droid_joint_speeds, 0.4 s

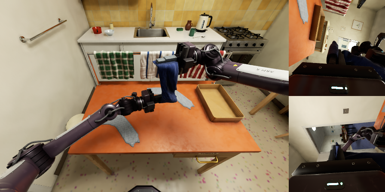R joints 105 46 -121 84 51 67 -146, 511 -57 1292, -31 95 0, 0 0 -100, 4. L joints 36 31 -54 100 -19 11 -35, 527 -109 1093, 31 -95 0, 14 5 99, 5. Torso joints 793. Base. Head 0 46. Camera 137 -1 1505, 69 0 -72, 0 -100 0

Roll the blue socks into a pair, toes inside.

[0.00, 0.00, -0.01, 0.00, 0.00, 0.00, -0.01, 1.00, 0.11, 0.06, -0.14, 0.01, 0.12, 0.01, -0.61, 0.94, 0.000, 0.000, 0.000, 0.000, 0.00, 0.00]
